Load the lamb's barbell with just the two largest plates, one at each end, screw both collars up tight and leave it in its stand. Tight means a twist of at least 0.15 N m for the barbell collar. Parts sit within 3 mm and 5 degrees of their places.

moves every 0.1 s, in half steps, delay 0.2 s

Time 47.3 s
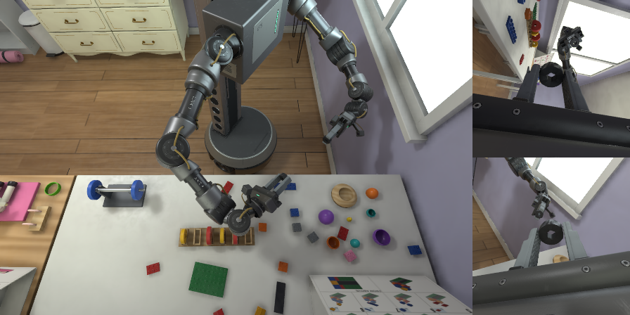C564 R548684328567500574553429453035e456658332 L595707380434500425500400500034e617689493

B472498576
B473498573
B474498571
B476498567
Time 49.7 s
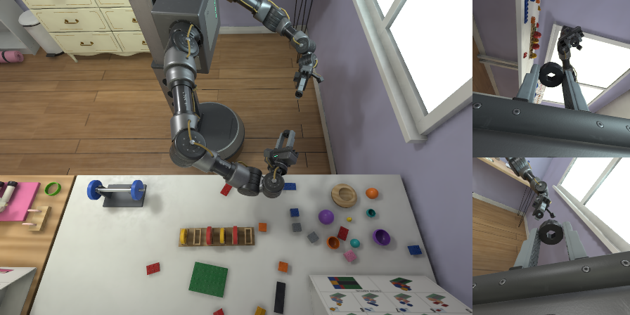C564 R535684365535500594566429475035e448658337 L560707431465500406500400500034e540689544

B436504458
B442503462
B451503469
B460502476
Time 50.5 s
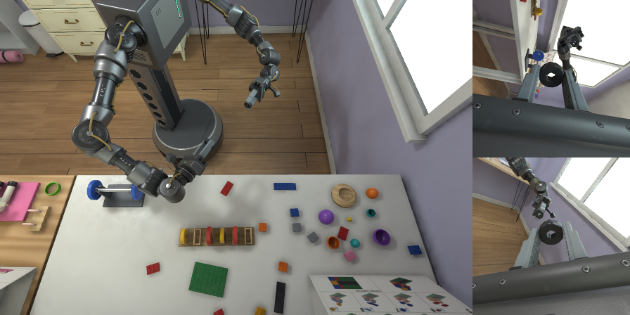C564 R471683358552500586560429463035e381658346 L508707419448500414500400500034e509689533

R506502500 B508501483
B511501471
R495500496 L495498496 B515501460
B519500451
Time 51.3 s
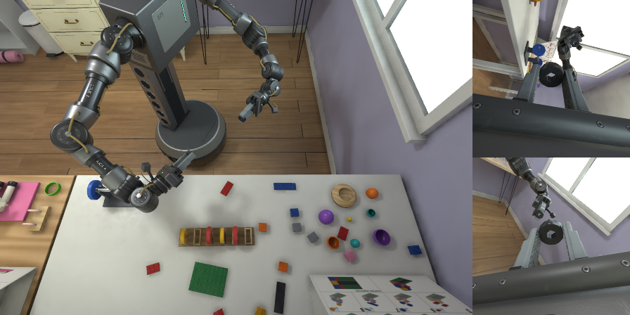C564 R451683340568500573552429452035e362658347 L499707392432500427500400500034e522689507

B532498414
B533498412
L500500500 B533498409
L498498501 B534497408
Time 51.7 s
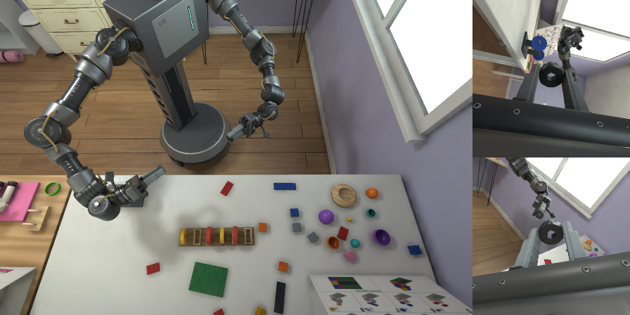C564 R427684327581500558541429442035e339658352 L485708368419500442500400500034e530689473

B534497407
B534497411
B533497413
B531497419
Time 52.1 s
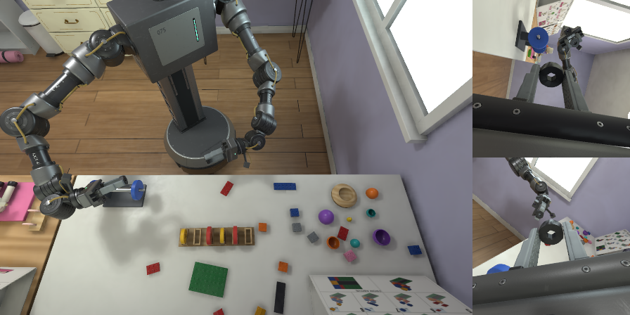C564 R390684318594500534524429433035e315658365 L457707342406500466500400500034e531689435

B529497424
B527498432
L502500501 B524498439
B520498448
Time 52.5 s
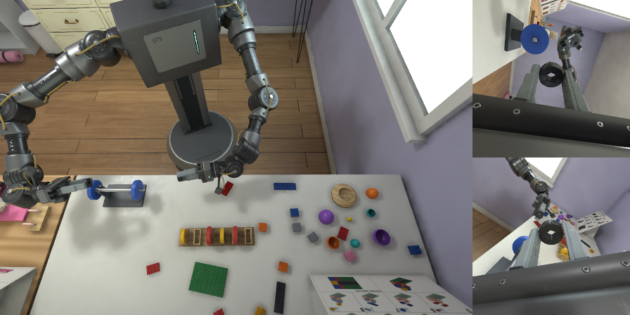C564 R362684318599500514510429430035e298658380 L432707328401500486500400500034e523689402

R502498501 B517498457
R502498501 L501498502 B513499469
B509499479
B505499489
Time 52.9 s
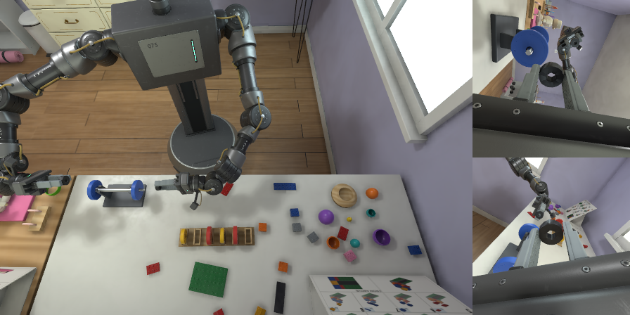C564 R348684321600500503502429429035e289658390 L418707323400500497500400500034e515689384

R504498501 L504498501
R504498501
hold
hold
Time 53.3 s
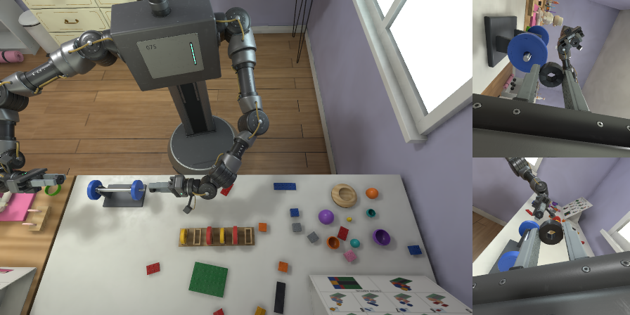C564 R346684321600500501501429429035e288658392 L417707322400500499500400500034e514689381

hold
R498508501 L499508502 B500500500
R495518503 L497518503
R491536504 L495532505500502500500
R488554505 L492538506
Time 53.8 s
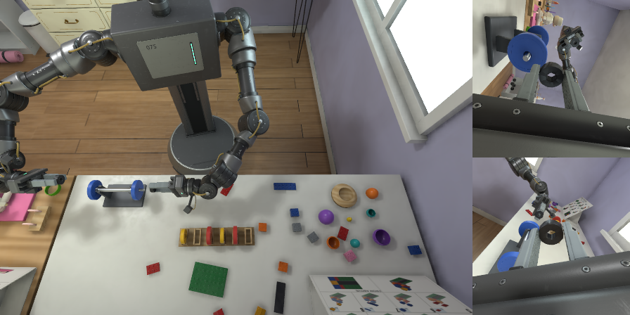C564 R346684321600500501501429429035e288658392 L417708322400500499500400500034e514689381

R484570506 L493536504500502500500
R481580507500502500500 L493528504
R479586507 L498516501
R479586507
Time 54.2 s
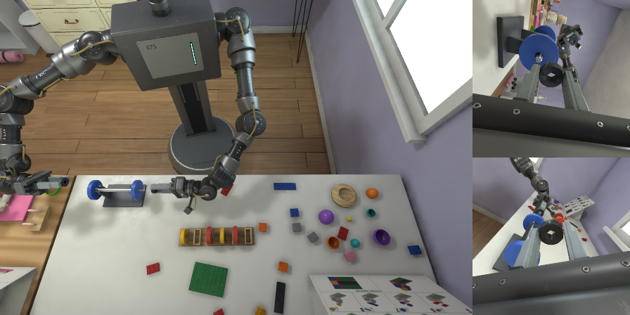C564 R343697322600500501500429429035e290666391 L415715323400500500500400500034e510690381

R481578507
R486568506500502500500
R488550505
R493534502
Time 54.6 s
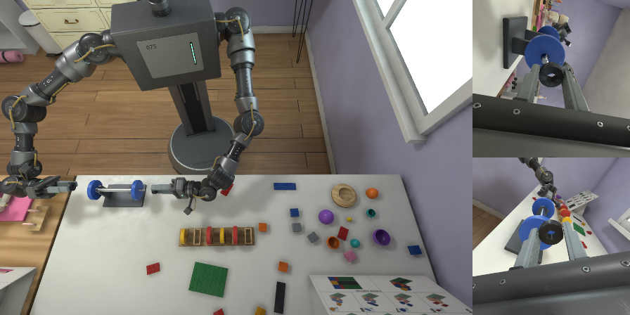C564 R339710323600500500500429429035e295677389 L415716323400500500500400500034e510691381

R498514501
hold
hold
hold
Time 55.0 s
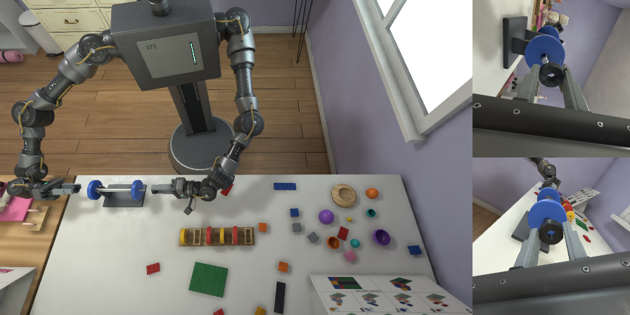C564 R338716323600500499499429429035e297680389 L415716323400500500500400500034e510691381

R504502499 L494502500
R511506499 L487506501
R523510500 L476510504
R531512500 L468514504
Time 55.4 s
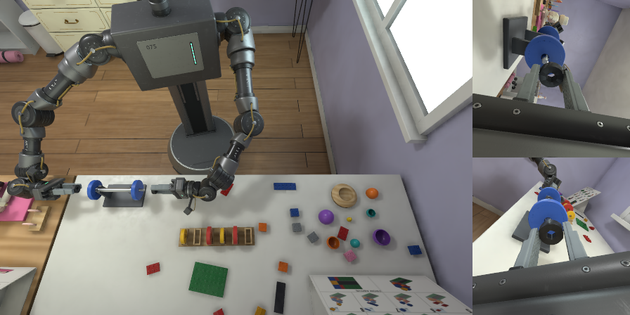C564 R339717323600500499499429429035e297681389 L414717323400500500500400500034e509691381

R535510499 L464512502
R532508498 L466510501
R527504499 L473506501
R520502502 L479502500
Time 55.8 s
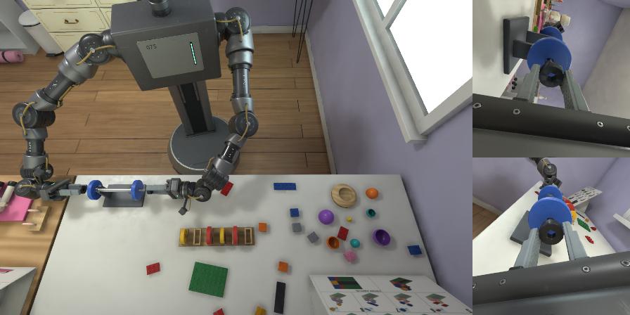C564 R345719323600500499499429429035e298681388 L407719323400500500500400500034e503691381

R515500500 L487500501
R508500500502500501500 L491500502496500499500
R502498499516500500500 L498500501482500499500
R504498499537500500500 L498500501463500500500
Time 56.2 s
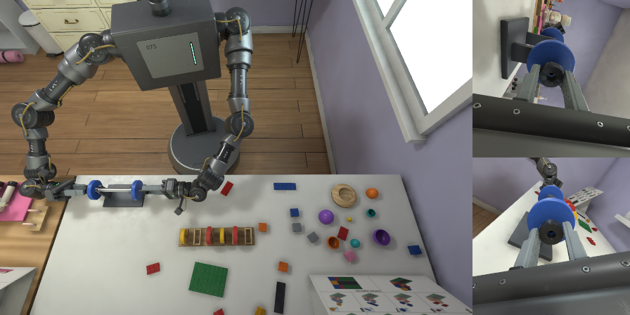C564 R347719323600500500500430429035e298680387 L405719323400500500500400500034e500691381

R504498499569500498500 L498500501433500502500
R504500501594500499500 L498500501408500501500
R504500501608500499500 L496500501392500501500
R504500501615500499500 L496500501388500500500
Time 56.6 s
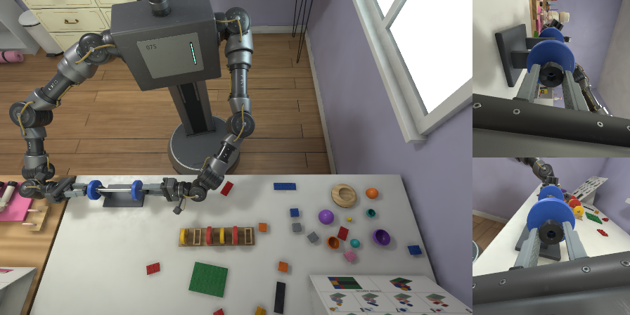C564 R347719323600500500500461408035e296678388 L405719323400500500500407537034e502691381

R504498501615500499500 L496500499388500500500
R504498499615500499500 L496500501388500500500
R504498499616500499500 L496500499385500501500
R504498499617500497500 L496500499385500501500
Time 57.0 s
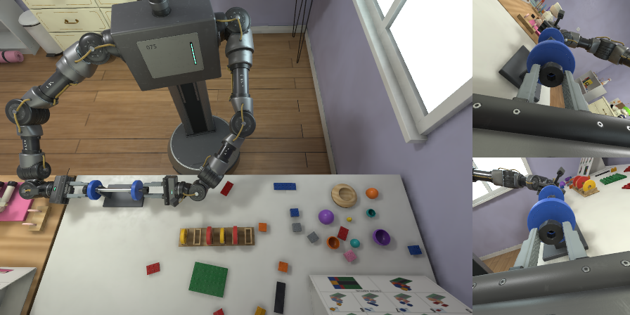C564 R348719323600500500500541409035e295676388 L405719323400500500500463593034e503689380

R504498501615500499500 L496500499388500500500
R504498501615500499500 L496500499388500500500
R504498499615500499500e509494482 L496500501388500500500
R504498499615500499500 L496500501387500502500
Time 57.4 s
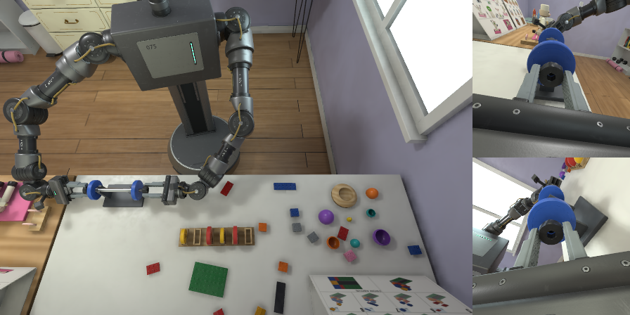C564 R348719323600500499500592461035e295674387 L405719323400500500500534594034e503687379

R504498499615500499500 L496500501387500502500
R502498501609500497500 L498500499394500502500
R500500500575500498500 L500500500425500500500
R496500499 L504500499
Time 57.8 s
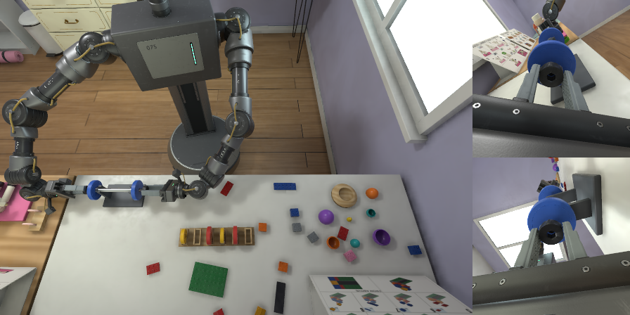C564 R348719323600500499500595530035e297673383 L405719323400500500500586551034e501687378

hold
R496498501
hold
hold
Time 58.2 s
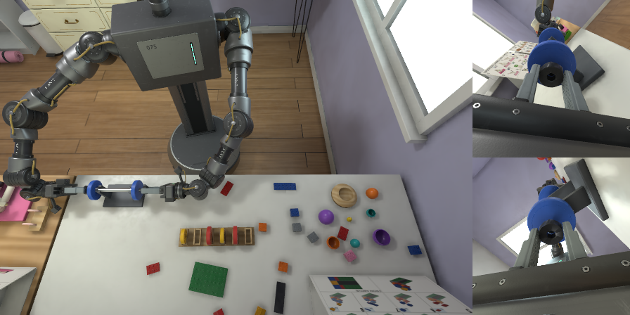C564 R348719323600500500500593537035e298673382 L405719323400500500500590544034e500686378

hold
R496498501500500500514 L506500500500500500514
R496498501500500500509 L506500500500500500510
hold
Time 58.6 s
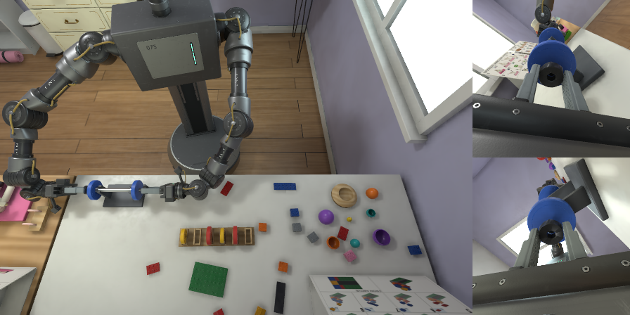C564 R348719323600500500500593537035e298673382 L405719323400500500500590544034e500686378

hold
R500500500498500499500 L500500500502500499500
R500500500484500500500 L500500500517500499500
R500500500461500499500 L500500500537500500500
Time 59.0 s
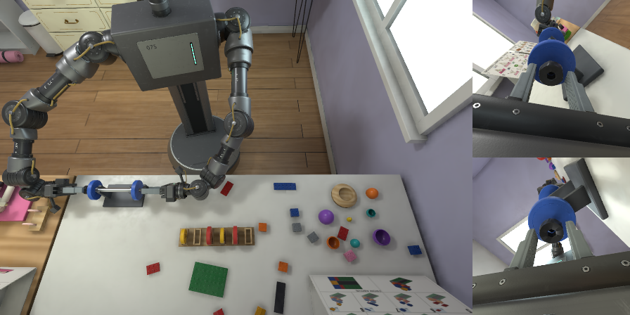C564 R347719323600500500500593537044e298673382 L405719323400500500500590544044e501686378

R500500500425500500500 L499498502573500500500
R500500500396500502500 L499500502604500498500
R500500500377500503500 L500498500623500499500
R500498500373500502500 L502500501627500498500
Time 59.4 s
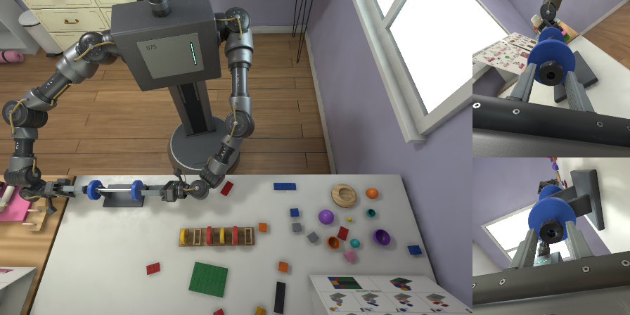C564 R347719323600500500500600496044e297674384 L405719323400500500500564577044e502686378

R502500501373500502500 L502500501627500498500
R500500500373500500500 L502500501629500499500
R500500500373500500500 L499500502627500498500
R499500502373500500500 L500498500629500499500
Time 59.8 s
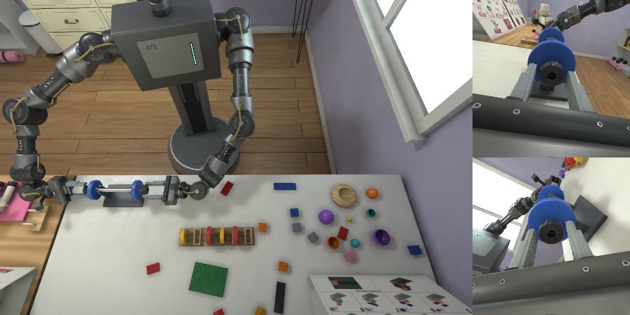C564 R347719323600500500500565424044e295674387 L405719323400500500500487599044e504688379

R500500500373502502500 L500500500627500498500
R502500501373500502500 L500500500627500498500
R502500501373500502500e508514500 L500500500627500498500
R502500501373500500500 L500498500627500498500
